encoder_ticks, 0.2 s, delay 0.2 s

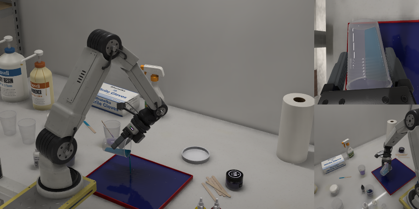R joints 15 31 116 21 76 -120, 397 -8 114, -51 50 -70, 85 18 -49, 56. Camera -836 -909 1035, 76 46 -45, 52 -85 1
2219,2397,3371,2291,2911,679,56

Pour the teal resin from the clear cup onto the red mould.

2279,2467,3317,2351,3038,575,54
